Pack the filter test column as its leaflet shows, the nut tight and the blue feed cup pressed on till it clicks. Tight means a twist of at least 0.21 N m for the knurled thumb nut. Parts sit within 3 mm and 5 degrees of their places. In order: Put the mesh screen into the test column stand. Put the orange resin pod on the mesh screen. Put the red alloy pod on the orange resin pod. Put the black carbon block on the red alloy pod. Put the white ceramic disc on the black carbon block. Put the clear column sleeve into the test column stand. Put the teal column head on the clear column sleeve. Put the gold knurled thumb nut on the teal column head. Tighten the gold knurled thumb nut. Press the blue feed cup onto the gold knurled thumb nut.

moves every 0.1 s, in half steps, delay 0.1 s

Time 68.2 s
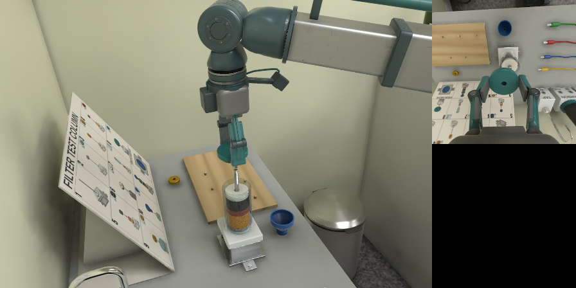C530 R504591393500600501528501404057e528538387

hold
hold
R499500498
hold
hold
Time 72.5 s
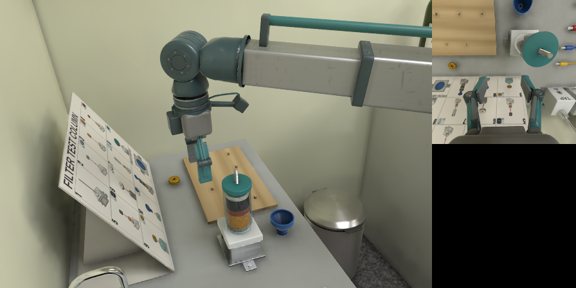C530 R484606406500600500533500406065e507552402

R444568610501494502497
R448574612501494502500
R451576610501494502497
R454578611500494500500
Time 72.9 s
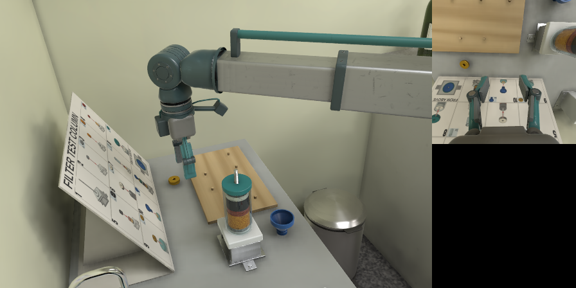C530 R475617424500600500536500407058e498562418

R454576611500494500496
R453576609500494500500
R454572603
R459560586501496502500
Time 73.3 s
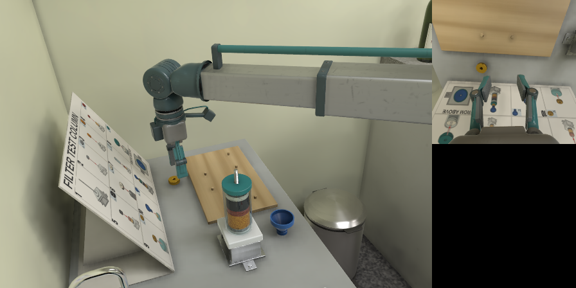C530 R468629442500600499539499408052e490573434

R469544564
R480524538
R491512518
hold
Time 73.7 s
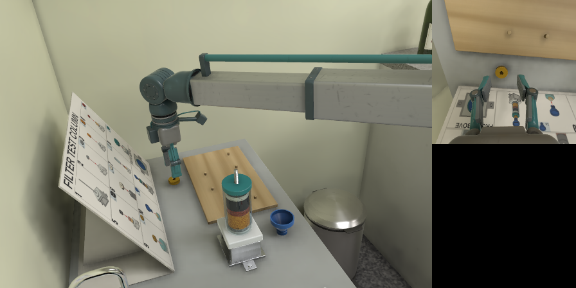C530 R463637452500600500540500408052e485578442

hold
hold
R500526500
R499550498
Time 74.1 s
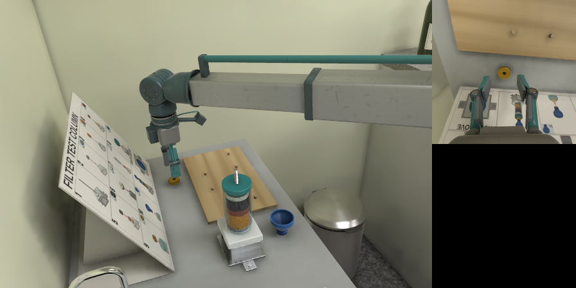C530 R463637453500600500540500408052e486579442

R499560498
R499548498
R500528500
hold
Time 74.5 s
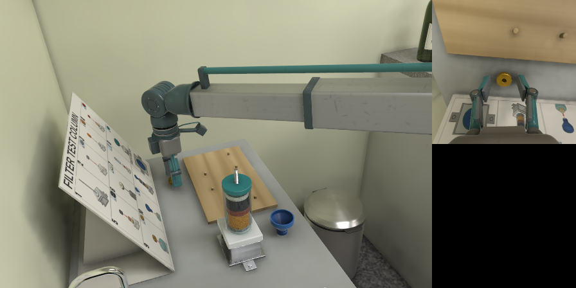C530 R463646453500600500540500408052e485586442

hold
R500500500500498500466
R500500500
hold
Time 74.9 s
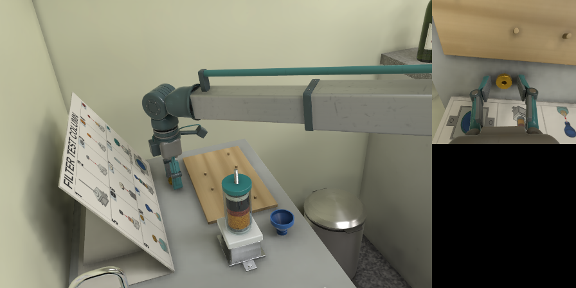C530 R463646453500600500541500409051e485587442

hold
hold
hold
hold
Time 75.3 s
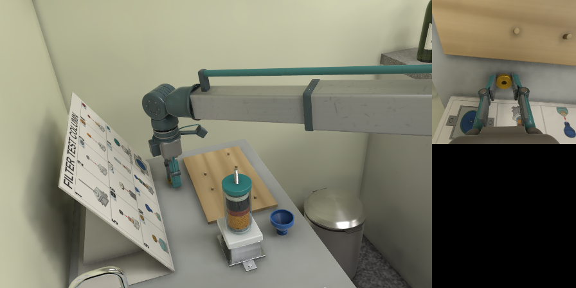C530 R463646453500600500541500409030e485587442

hold
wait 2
R504476495
R508450490
R518424476500490500500
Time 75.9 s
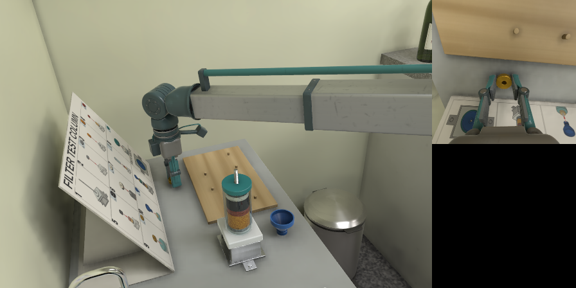C530 R463644452500600500541500409030e486584442

R526412463500478500500
R534412453500466500500
R538414448500458500500
R540422444500452500500
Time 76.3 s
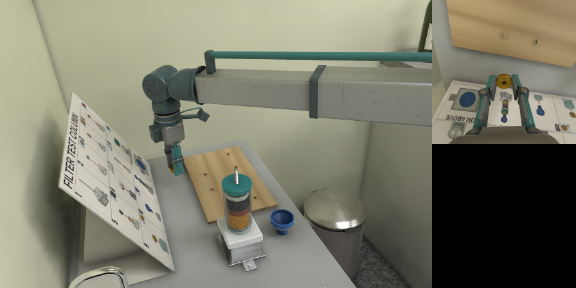C530 R468630446499600500554500416030e491572435

R541426443499450498500
R542430440499450498500
R542430438500450500500
R543434435500450500500
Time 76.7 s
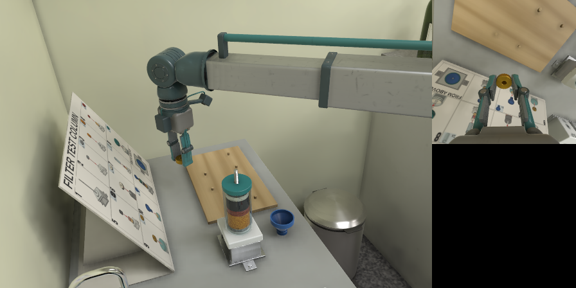C530 R474618436500600500575500434030e497561427

R546436435500450500500
R547438434500452500500
R549440433500452500500
R550440430500450500500
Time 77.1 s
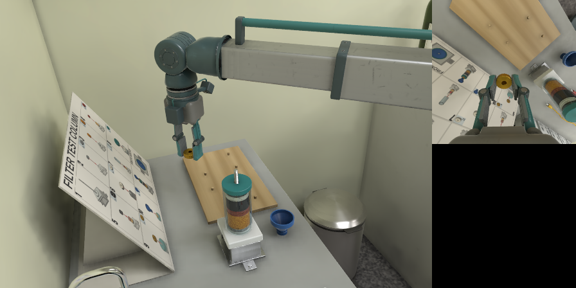C530 R481608426499600500590500457030e505552417

R550444430499450498500
R550446430499450498500
R550448428499450498500
R552450427500450500500
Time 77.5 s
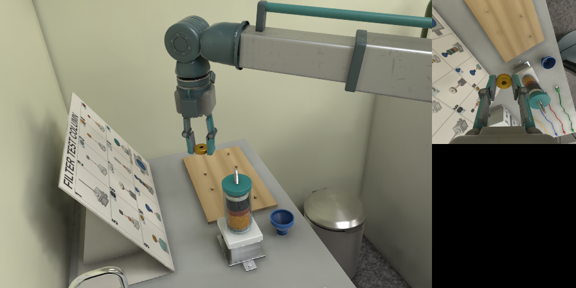C530 R489599414500600500599500484030e513545406

R552452427500450500500
R552456424500452500500
R552460424500452500500
R555470424500452500500
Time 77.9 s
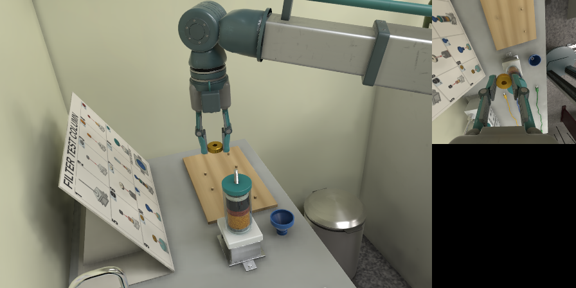C530 R498591402500600500599500511030e521539395

R551484429500456500500
R539502447497466499500
R524516464497478499500
R510518483499488498500
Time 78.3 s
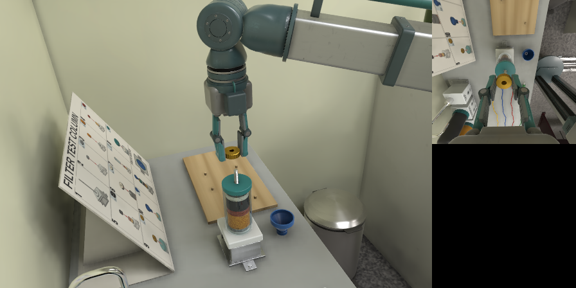C530 R504590392500600500595500532030e528538387

hold
R501502497500498500500
hold
hold
hold
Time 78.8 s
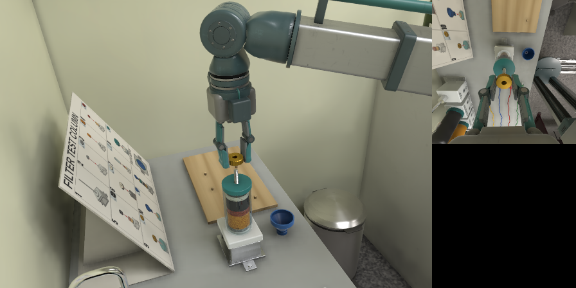C530 R505592391500600499594500534030e529539386

R501508502
R501516502499500498500
R501522502
R500522500
R500522500
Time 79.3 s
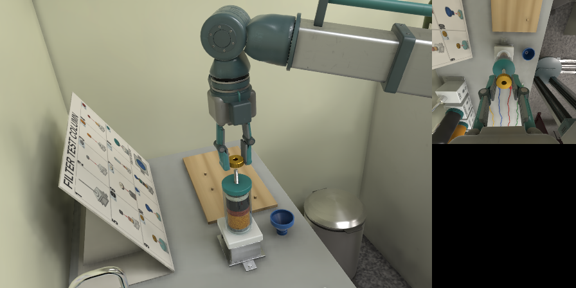C530 R505594392501600499594500534030e529541387

R500518500
R500512500
R500506500
hold
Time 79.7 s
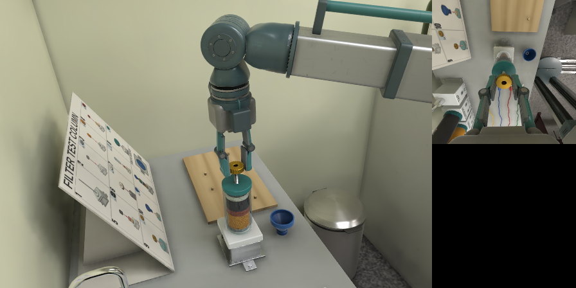C530 R505597392501600499594500534030e529543387

hold
hold
R500510500
R500520500
R500530500
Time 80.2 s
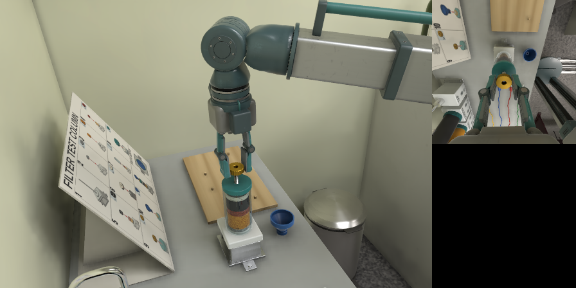C530 R505598392501600499594500534030e529545387

R500530500500508500500
R500522500500542500500
R500512500500584500500
R500504500500618500500
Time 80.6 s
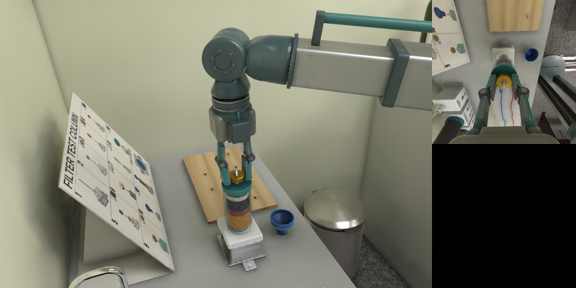C530 R505602392501600499599500517030e529548387

R500504500500634500500
R500504500500640500500
R500504500500640500500
R500504500500640500500
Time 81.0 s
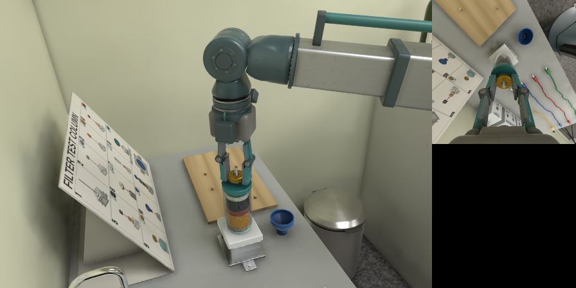C530 R505602392500600499584500446030e529548387

R500504500500640500500
R500504500500642500500
R500504500500642500500
R500504500500642500500
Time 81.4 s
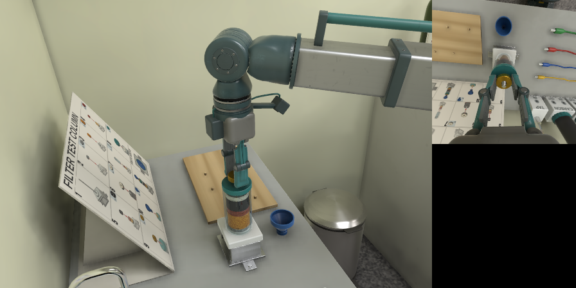C530 R505602392499600499522500403030e530548386

R500504500500640500500
R500504500500640500500
R500504500500640500500
R500504500500642500500
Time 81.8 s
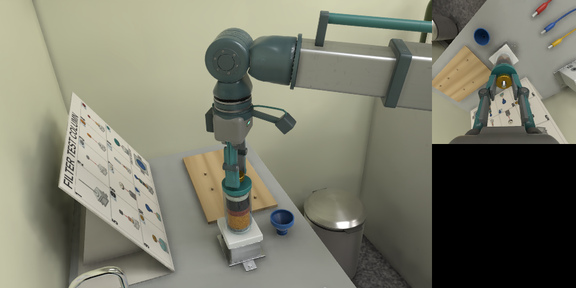C530 R505602392499600500448500414030e530548386

R500504500500642500500
R500504500500642500500
R500504500500640500500
R500504500500640500500
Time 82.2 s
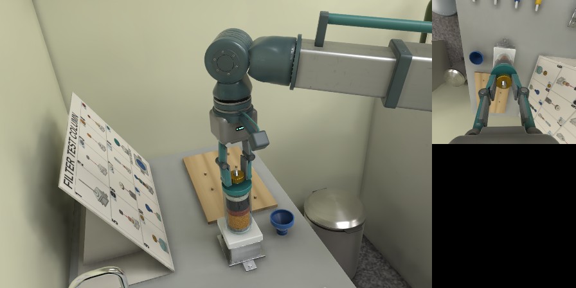C530 R505602392499600501403499475030e530548386

R500504500500640500500
R500502500500640500500
R500502500500642500500
R500502500500642500500
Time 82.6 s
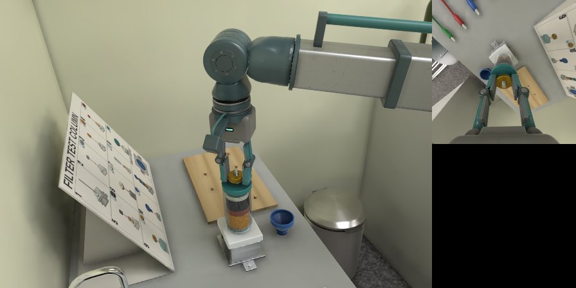C530 R505602392500600501413499549030e529548386

R500502500500642500500
R500502500500640500500
R500502500500634500500
R500502500500598500500
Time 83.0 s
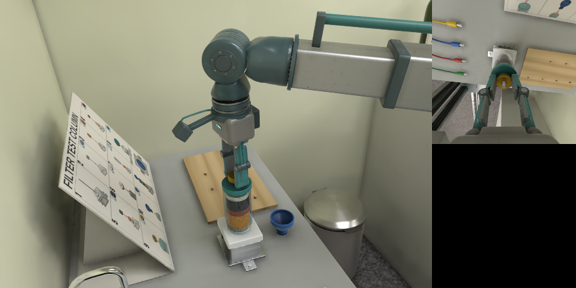C530 R505602392501600501472500596030e529548386

hold
R500502500500522500500
hold
hold
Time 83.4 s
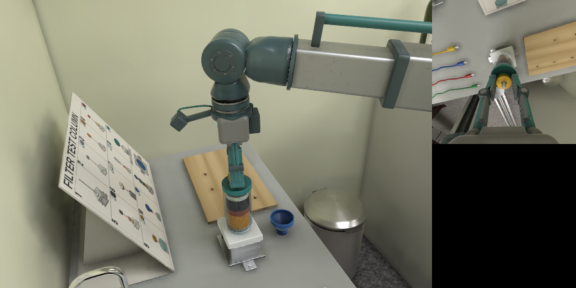C530 R505602392501600500496500600030e528548386

hold
R500502500500500500513
hold
hold
hold
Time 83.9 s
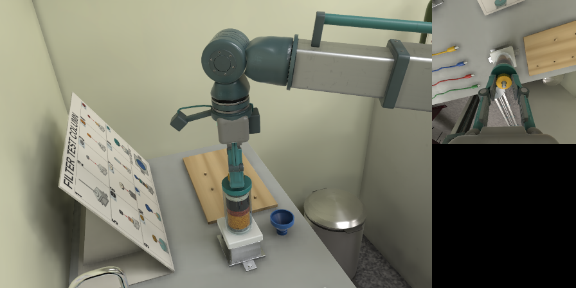C530 R505602392501600500496500600037e529548386

hold
hold
R500500500500478500500
R500500500500436500500
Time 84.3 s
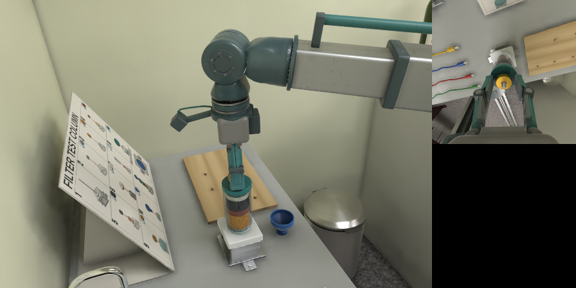C530 R505602392501600500494500600043e529548386

R500498500498396501500
R500498500498372501500
R500498500498364501500
R500498500500362500500
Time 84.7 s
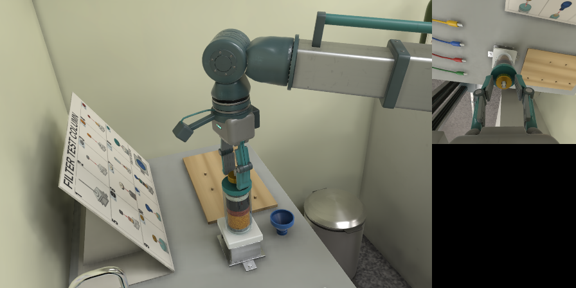C530 R505602392500600500438500578043e529548386

R500498500500362500500
R500498500500362500500
R500498500500362500500
R500498500500360500500
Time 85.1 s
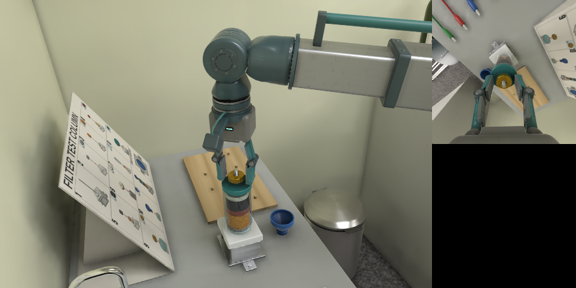C530 R505602392500600500401500513043e529547386

R500500500500360500500
R500500500500360500500
R500500500499360498500
R500500500500360500500
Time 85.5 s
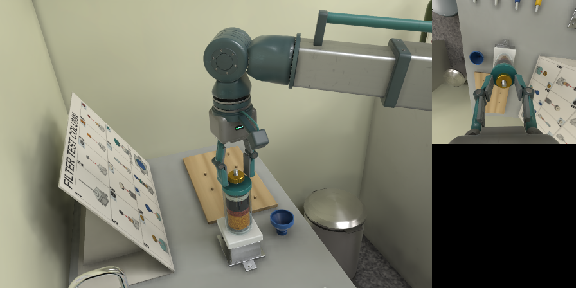C530 R505601392500600500420500440043e529547386

R500500500500362500500
R500500500500362500500
R500500500500362500500
R500500500500360500500
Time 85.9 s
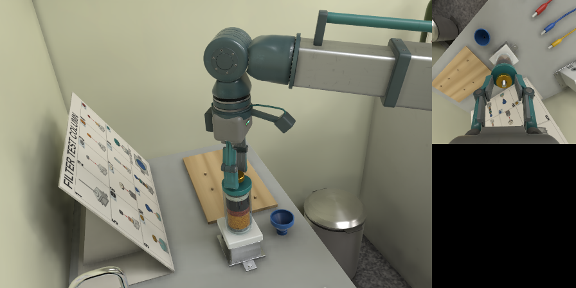C530 R505601392500600500484500401043e529547386

R500500500500360500500
R500500500500360500500
R500500500500360500500
R500500500500362500500
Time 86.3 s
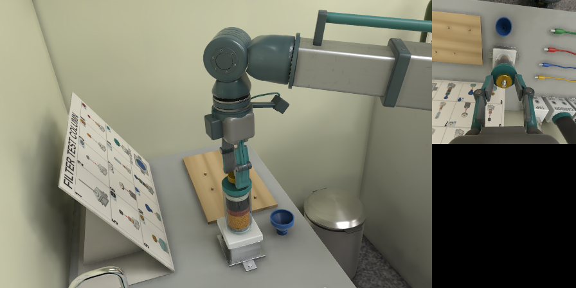C530 R505601392500600500558500418043e529547386

R500500500500362500500
R500500500500362500500
R500500500501360502500
R500500500501360502500
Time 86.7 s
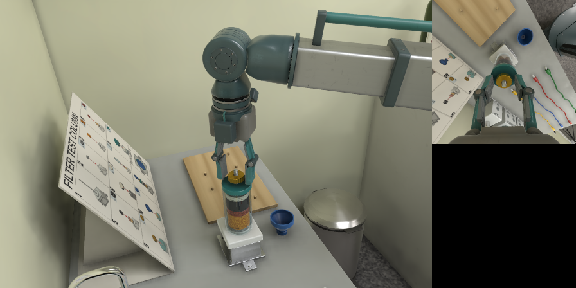C530 R505601392500600500598500481043e529547386

R500500500501360502500
R500500500500360500500
R500500500500360500500
R500500500500360500500
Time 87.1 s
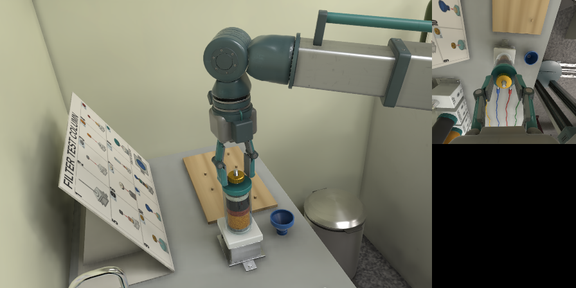C530 R505601392500600500583500555043e529547386

R500500500500384500500
R500500500500426500500
hold
hold
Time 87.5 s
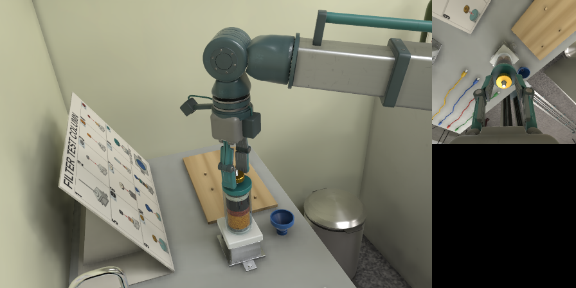C530 R505601392500600500546500589043e529547386

R500500500500498500460
R500500500500500500460
R500500500500500500460
R500500500500500500460
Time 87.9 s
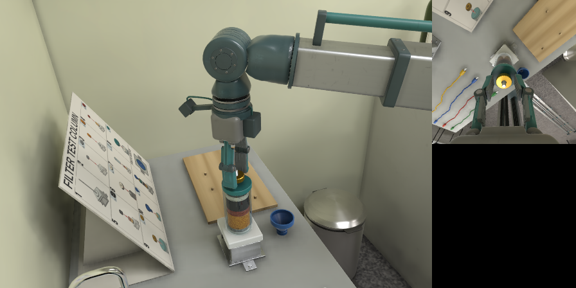C530 R505601392500600500545500589033e529547386

hold
hold
hold
hold
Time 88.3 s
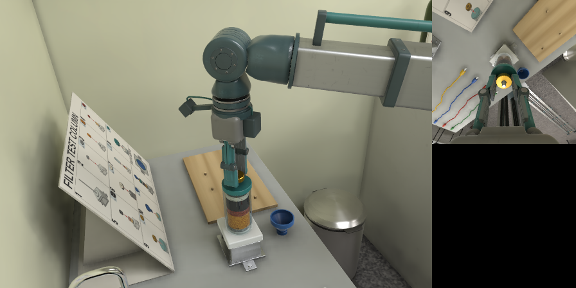C530 R505601392500600500545500589030e529547386

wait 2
R500500500500546500500
R500500500500592500500
R500500500500630500500
R500500500500644500500
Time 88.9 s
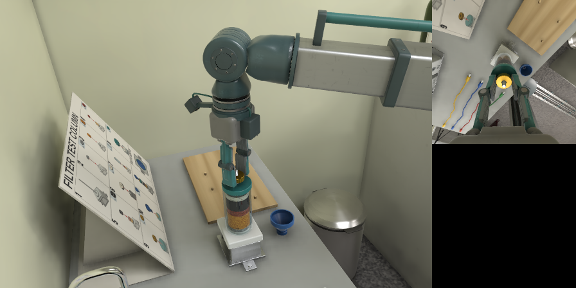C530 R505601392500600500574500567030e529547386

R500500500500648500500
R500500500500650500500
R500500500500650500500
R500500500500650500500
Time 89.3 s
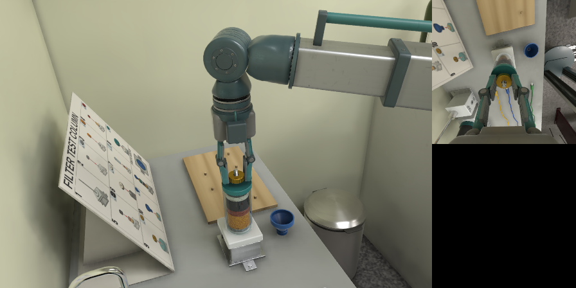C530 R505601392500600500600500491030e529547386

R500500500500650500500
R500500500500650500500
R500500500500650500500
R500500500500650500500
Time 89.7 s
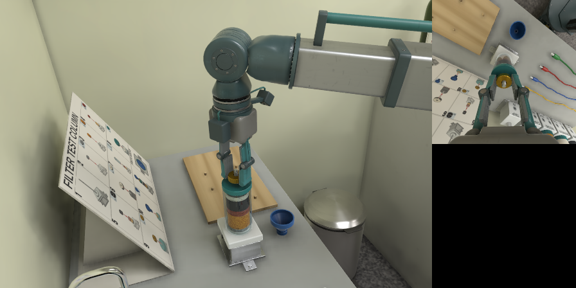C530 R505601392500600500561500421030e529547386

R500500500500650500500
R500500500500650500500
R500500500500650500500
R500500500500650500500
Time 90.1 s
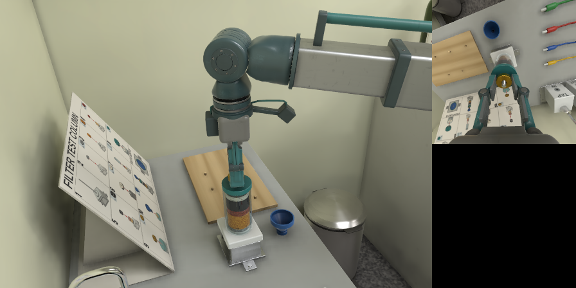C530 R505601392500600500482500402030e529547386

R500500500500650500500
R500500500500650500500
R500500500500650500500
R500500500500650500500
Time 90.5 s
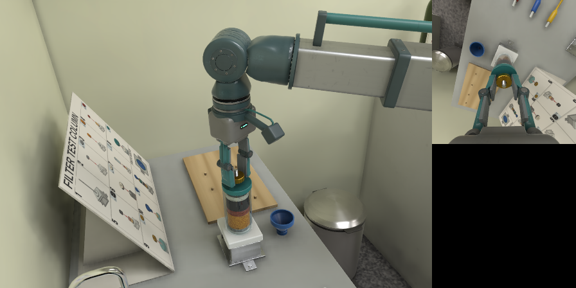C530 R505602392500600500416500446030e529547386

R500500500500650500500
R500500500500650500500
R500500500500650500500
R500500500500650500500
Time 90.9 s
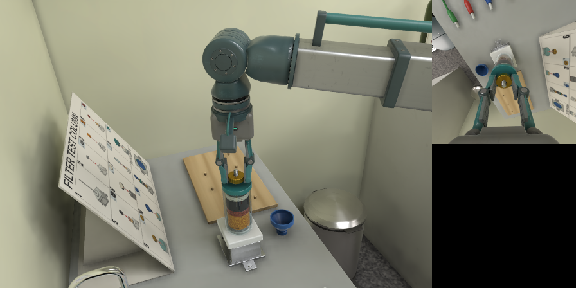C530 R505602392500600500403500526030e529548386

R500500500500650500500
R500500500500650500500
R500500500500650500500
R500500500500642500513
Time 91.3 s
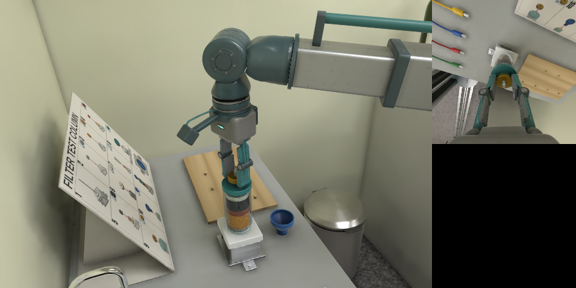C530 R505602392500600500454500589030e529548386

R500500500500604500500
hold
hold
R500500500500506500500
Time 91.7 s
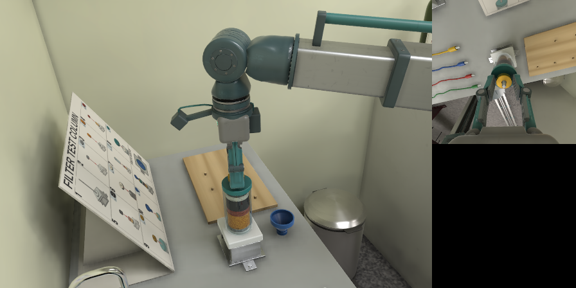C530 R505602392500600500497500600043e529548386

hold
R500500500500494500500
R500500500500454500500
R500500500500410500500
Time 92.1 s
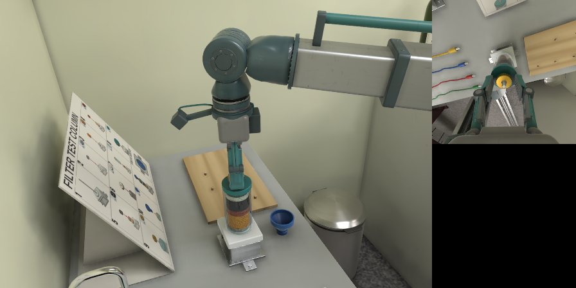C530 R505602392500600500493500600043e529548386

R500500500500372500500
R500500500500356500500
R500500500500352500500
R500500500500350500500
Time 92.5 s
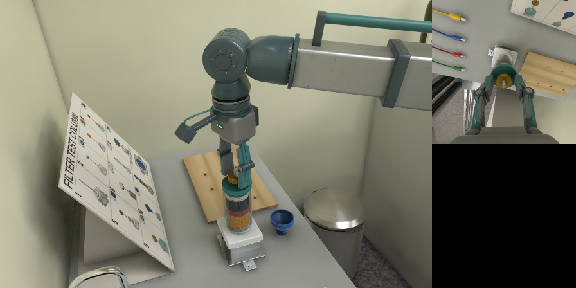C530 R505602392500600500428500569043e529548386

R500500500500350500500
R500500500500350500500
R500500500500350500500
R500500500500350500500
